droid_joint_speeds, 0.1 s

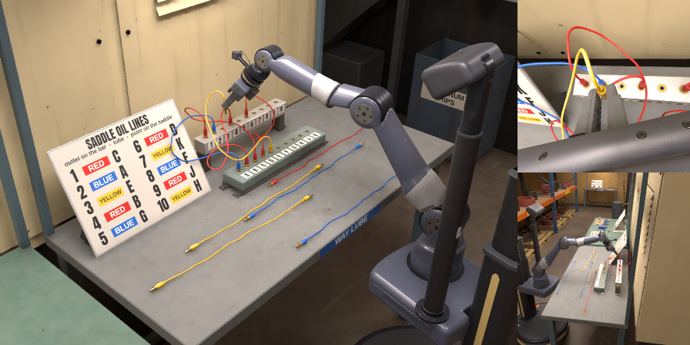R joints -20 47 26 7 68 -10, 725 273 1085, 55 32 -77, 50 -87 -1, 10. Torso joints 368. Base. Camera -729 1206 1937, 68 -49 -54, -59 -81 0

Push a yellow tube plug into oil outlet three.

[0.24, 0.16, 0.30, 0.73, -0.46, -1.03, 1.00, 0.000, 0.000, 0.000, 0.00]
